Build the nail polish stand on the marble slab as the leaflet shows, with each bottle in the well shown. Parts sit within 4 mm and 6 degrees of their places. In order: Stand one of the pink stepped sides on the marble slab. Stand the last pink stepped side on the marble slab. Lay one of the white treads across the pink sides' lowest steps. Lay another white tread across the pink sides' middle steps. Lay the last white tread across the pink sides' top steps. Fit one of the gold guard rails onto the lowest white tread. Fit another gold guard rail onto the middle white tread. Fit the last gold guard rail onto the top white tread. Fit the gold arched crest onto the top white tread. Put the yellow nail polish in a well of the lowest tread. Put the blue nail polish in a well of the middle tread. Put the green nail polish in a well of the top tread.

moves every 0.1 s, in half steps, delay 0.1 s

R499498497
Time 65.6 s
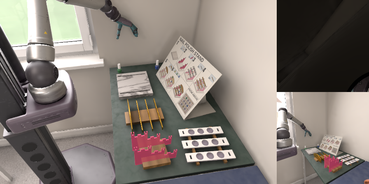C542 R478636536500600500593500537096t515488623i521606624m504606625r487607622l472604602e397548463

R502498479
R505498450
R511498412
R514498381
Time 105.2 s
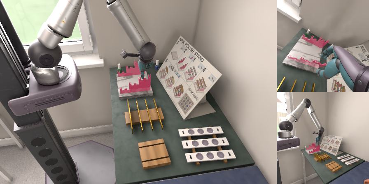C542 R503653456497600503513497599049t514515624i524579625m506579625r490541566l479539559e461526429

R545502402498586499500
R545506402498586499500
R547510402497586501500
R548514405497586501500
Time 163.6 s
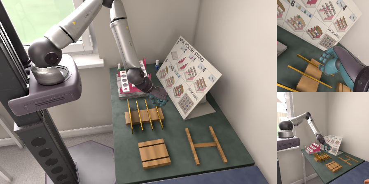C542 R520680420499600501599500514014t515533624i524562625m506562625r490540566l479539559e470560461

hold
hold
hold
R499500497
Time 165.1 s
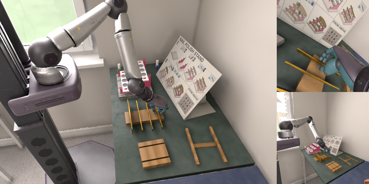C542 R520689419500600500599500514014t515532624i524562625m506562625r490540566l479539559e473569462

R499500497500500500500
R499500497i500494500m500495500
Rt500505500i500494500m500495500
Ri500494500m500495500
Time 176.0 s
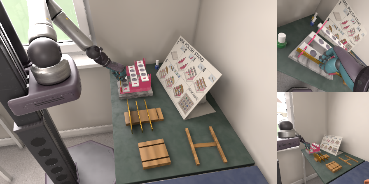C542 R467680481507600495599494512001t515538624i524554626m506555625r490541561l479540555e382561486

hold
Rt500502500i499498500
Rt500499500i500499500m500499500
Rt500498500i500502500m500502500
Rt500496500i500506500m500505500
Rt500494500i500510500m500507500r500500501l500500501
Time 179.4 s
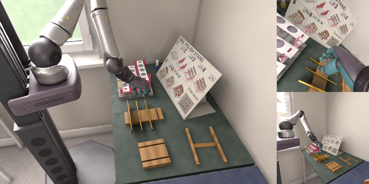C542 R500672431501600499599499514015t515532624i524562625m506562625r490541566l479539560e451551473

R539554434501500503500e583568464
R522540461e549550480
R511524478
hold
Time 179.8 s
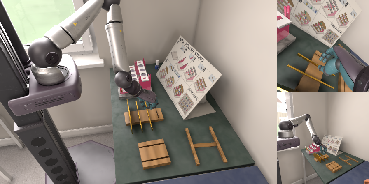C542 R507681419500600500599500514015t515532624i524562625m506562625r490541566l479539560e467562466

hold
hold
hold
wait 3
R497518497
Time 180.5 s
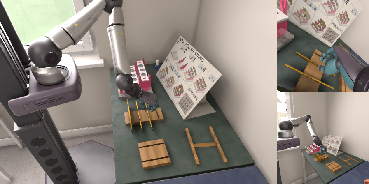C542 R508682418500600500599500514015t515532624i524562625m506562625r490541566l479539560e468564465

R493534495
R493544495503500499500
R497540497
R498526499
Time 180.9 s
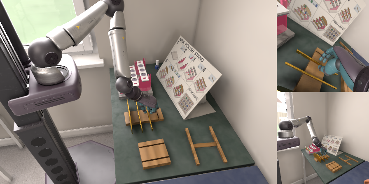C542 R507688418500600500599500514015t515532624i524562625m506562625r490541566l479539560e471569465

R499514497500500500500
hold
Rt500505500i500496500m500496500
hold
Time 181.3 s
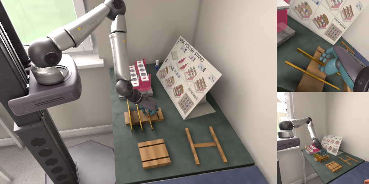C542 R507689417500600500599500514013t515532624i524561625m506561625r490541566l479539560e471571465

Rt500505500i500495500m500496500
R498500499t500505500i500495500m500496500
Rt500505500i500495500m500496500
Rt500506500i500495500m500495500
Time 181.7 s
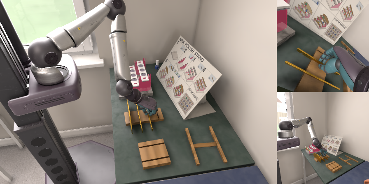C542 R507689417500600500599500514003t515537625i524555626m506556625r490541566l479539560e471571465

Rt500501499i499500500m500495500
Rt500505498i499498499m500499499r500500499l500500499
Rt500507498i499497499r500500497l500500498
Rl501500497
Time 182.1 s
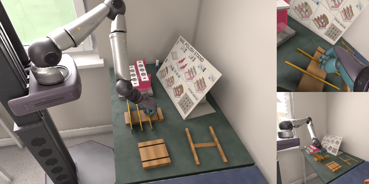C542 R507689418500600500599500514001t515538625i524554626m506554625r491541565l479539559e471571465

R499500497r499500497
Rm500498499r499500497l500501498
hold
hold
R499492497
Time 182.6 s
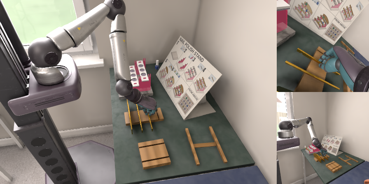C542 R507689418500600500599500514001t515539625i524554626m506555625r490541561l478540556e471571465

R499482497e492486503
R499468497
R498456499
R496442500
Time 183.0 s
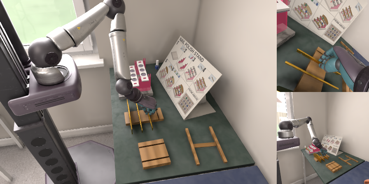C542 R507687417500600500599500514001t515539625i524554626m506555625r490541561l478540556e470568465

R490428505
R478410517e444404501
R468396533501500498500e418388506
R455398555e392384513
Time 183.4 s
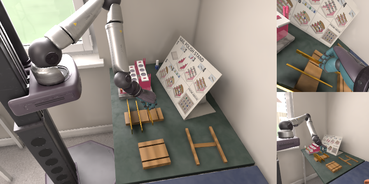C542 R506677418500600500599500514001t515539625i524554626m506555625r490541561l478540556e466558465

R445408575501500498500e371388516
R437428594501500498500
R435444606501500498500
R434462614501500498500
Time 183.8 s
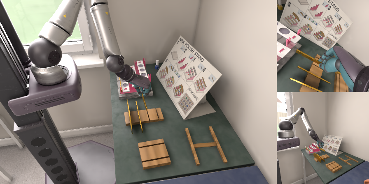C542 R497661431502600500599498514001t515539625i524554626m506555625r490541561l478540556e441538468

R434476618501500498500
R435488621501500498500e353486530
R437496621501500498500
R441506623501500496500
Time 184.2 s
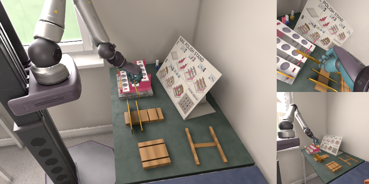C542 R488657450503600501599497514001t515539625i524554626m506555625r490541561l478540556e418533473

R447514625
R457524627
R467530622501500498500
R486532602t502505498r500501499l501500499
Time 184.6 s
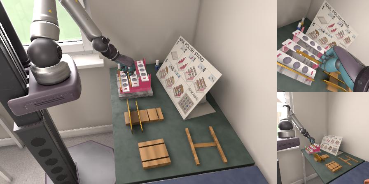C542 R480660470504600501599495514001t515539625i524554626m506555625r490541561l478540556e401538477

R501528574
R509520542
R509510521
R503504508
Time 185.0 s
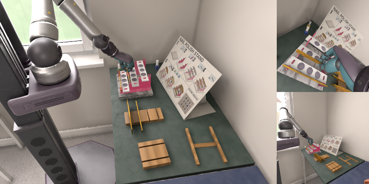C542 R479664482505600501599495514001t516539625i524554626m506555625r490541561l479540555e398543480

hold
hold
hold
hold
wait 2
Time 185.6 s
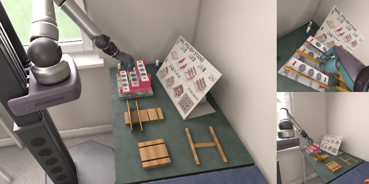C542 R480664482505600501599495514001t516539625i524554626m506555625r490541561l479540555e398544481

R501504498503500499500
R501508498504502500500
R501510498506504500500
R501512498
R501512498504504500500
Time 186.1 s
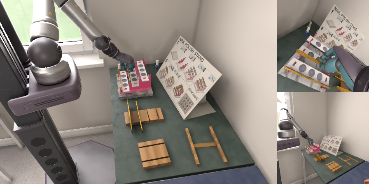C542 R480666483505600503599495513001t516539625i524554626m506555625r490541561l479540555e399545482

R501514498
R499512497t500505499
R501510498
hold
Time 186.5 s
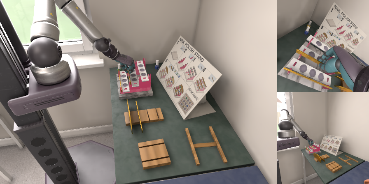C542 R480668483505600504599494511001t515539625i524554626m506555625r490541561l479540555e399547483

R505504498
R505502498
R507502498
R503502499
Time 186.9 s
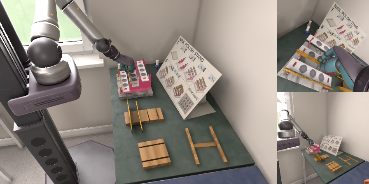C542 R481669483505600504599494511001t515539625i524554626m506555625r490541561l479540555e400548484

R499502497
R497502497
R495504496
R497506497
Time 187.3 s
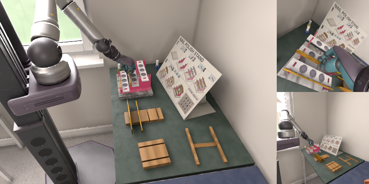C542 R481669483505600504599494511001t515538625i524554626m506555625r490541561l479540555e400548484

R499510497
R501512498
R501512498
R501508498
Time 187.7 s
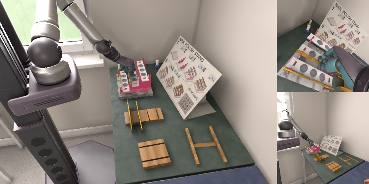C542 R481671483505600504599494511001t515539625i524554626m506555625r490541561l479540555e400550485

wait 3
Rt500503499i500499499m500499499
Rt499500500i500499500m500500501
Rt500498500i500502500m500502500
Rt500496500i500504500m500504500
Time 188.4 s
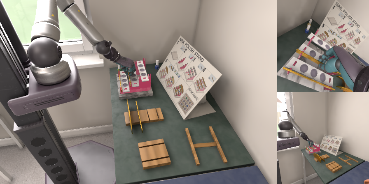C542 R481672483505600504599494511003t515537625i524554626m506555626r490541561l479540555e400551485

Rt500492499i500511500m500508499r500500501l500500501
Rt500494499i500507500m500505500r500500502l500500502
Rt500497500l500499503
Rr500500502
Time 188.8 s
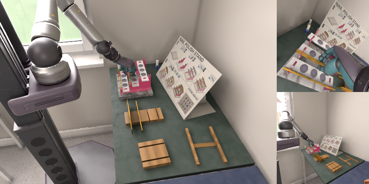C542 R481672483505600504599494511016t515531624i524563626m506562625r490541562l479540556e400551485

Rt500501500r500500502l500500502
Ri500499500r500500502
Rr500500502l501500501
hold
Rr500499501
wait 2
R499490497
R499480497
